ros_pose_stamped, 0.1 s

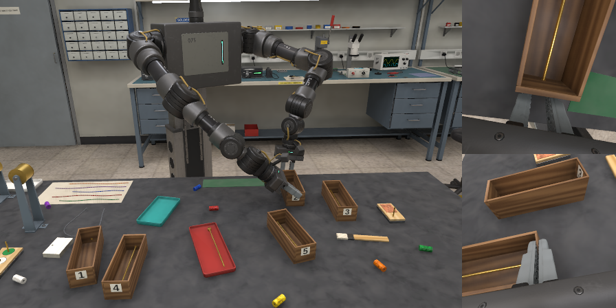R 692 60 49, 37 69 -63, 88 -48 0, 3. L 509 154 20, 6 -16 -98, -47 -88 12, 21. Base. Camera 1514 -666 635, -81 46 -37, 50 87 -2
right_pose: {position: {x: 0.6916, y: 0.0601, z: 0.0491}, orientation: {x: -0.774, y: -0.463, z: -0.373, w: 0.220}}
right_gripper: {position: 0.0025}
left_pose: {position: {x: 0.5094, y: 0.1540, z: 0.0202}, orientation: {x: 0.967, y: -0.237, z: 0.049, w: 0.073}}
left_gripper: {position: 0.0205}
base: {forward: 0.0000, left: 0.0000, turn_left: 0.000}

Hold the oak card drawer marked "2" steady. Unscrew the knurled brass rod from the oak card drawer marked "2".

right_pose: {position: {x: 0.6916, y: 0.0593, z: 0.0485}, orientation: {x: -0.774, y: -0.463, z: -0.372, w: 0.219}}
right_gripper: {position: 0.0000}
left_pose: {position: {x: 0.5089, y: 0.1510, z: 0.0202}, orientation: {x: 0.949, y: -0.253, z: 0.106, w: -0.156}}
